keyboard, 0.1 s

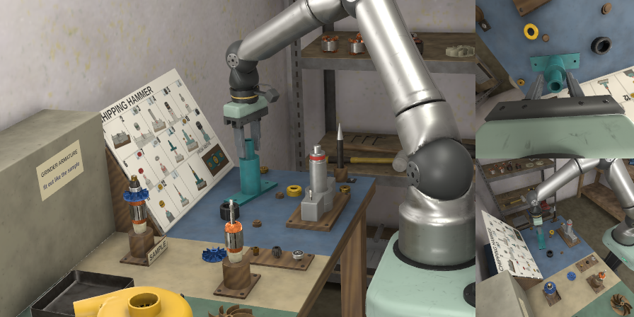R -16 640 1775, 0 100 0, -63 0 -78, 46. Camera 757, -2 35 94, 100 7 0

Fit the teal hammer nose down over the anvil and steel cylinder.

> f1 x40
